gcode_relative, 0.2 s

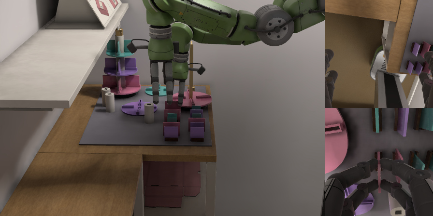R 468 -22 70, 10 2 -99, -20 98 0, 0, tips 18 -7 146, 18 8 146, -18 8 146, -18 -7 146. L 431 301 231, 0 0 -100, 30 -95 0, 126, tips 18 74 147, 18 -74 147, -18 -74 147, -18 74 147. Base. Camera 88 1607 721, 23 -90 -37, -97 -25 -1

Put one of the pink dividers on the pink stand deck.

T1 G91 G1 X-2.3 Y-6.5 Z14.1 A-0.2 B0.0 C-6.0 S0.0
